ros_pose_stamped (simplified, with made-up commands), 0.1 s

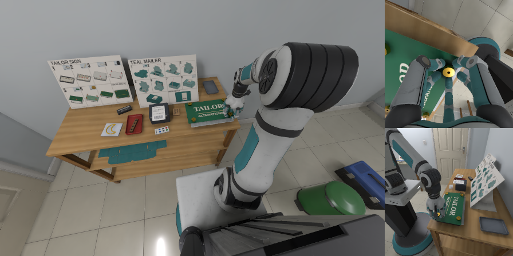R 479 -163 869, 0 0 -100, -84 54 0, 36, tips 0 -26 147, 25 -8 146, 15 21 146, -15 21 147, -24 -8 147. Base. Head -11 55. Camera 12 172 1468, 56 -11 -82, -20 -98 0
pose: {position: {x: 0.4786, y: -0.1629, z: 0.8687}, orientation: {x: 0.480, y: -0.877, z: -0.002, w: 0.002}}
gripper: {position: 0.0360}
thumb: {thumb_x: 0.0000, thumb_y: -0.0261, thumb_z: 0.1468}
index: {index_x: 0.0247, index_y: -0.0082, index_z: 0.1463}
middle: {middle_x: 0.0155, middle_y: 0.0213, middle_z: 0.1461}
ring: {ring_x: -0.0151, ring_y: 0.0207, ring_z: 0.1468}
little: {little_x: -0.0244, little_y: -0.0081, little_z: 0.1467}
base: {forward: 0.0000, left: 0.0000, turn_left: 0.000}
head: {pan: -0.200, tilt: 0.964}

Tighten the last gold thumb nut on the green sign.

pose: {position: {x: 0.4783, y: -0.1634, z: 0.8688}, orientation: {x: 0.492, y: -0.870, z: -0.002, w: 0.001}}
gripper: {position: 0.0363}
thumb: {thumb_x: 0.0000, thumb_y: -0.0262, thumb_z: 0.1468}
index: {index_x: 0.0252, index_y: -0.0082, index_z: 0.1462}
middle: {middle_x: 0.0158, middle_y: 0.0220, middle_z: 0.1463}
ring: {ring_x: -0.0152, ring_y: 0.0207, ring_z: 0.1468}
little: {little_x: -0.0245, little_y: -0.0083, little_z: 0.1468}
